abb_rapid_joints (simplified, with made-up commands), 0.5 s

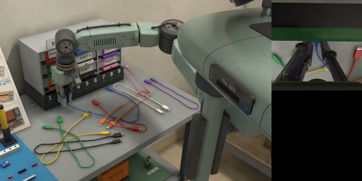R joints 5 104 -93 89 97 -83 61, 689 373 49, 14 6 -99, 39 -92 0, 16. Torso joints 618. Base. Camera -392 490 737, 80 -29 -52, -33 -94 2
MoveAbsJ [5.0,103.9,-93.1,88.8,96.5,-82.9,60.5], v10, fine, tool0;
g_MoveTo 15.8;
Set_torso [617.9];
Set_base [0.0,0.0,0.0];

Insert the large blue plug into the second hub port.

MoveAbsJ [3.9,103.2,-93.3,85.9,96.1,-83.1,58.8], v30, fine, tool0;
g_MoveTo 0.0;
Set_base [-0.1,0.0,0.0];
